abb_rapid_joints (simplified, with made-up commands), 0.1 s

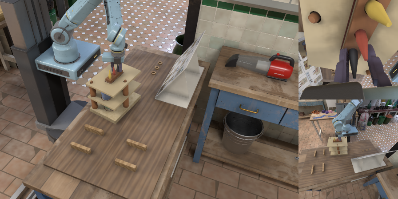R joints -18 40 -63 100 20 76 -7, 522 -189 240, 2 1 -100, -95 -30 -3, 26. Torso joints 513. Base. Camera 1020 -1167 1049, -23 70 -68, 93 35 4
MoveAbsJ [-18.3,40.1,-62.9,100.5,19.6,75.9,-6.6], v10, fine, tool0;
g_MoveTo 26.0;
Set_torso [512.9];
Set_base [0.0,0.0,0.0];

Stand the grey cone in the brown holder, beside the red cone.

MoveAbsJ [-18.5,38.9,-63.4,98.4,17.0,78.6,-5.8], v100, fine, tool0;
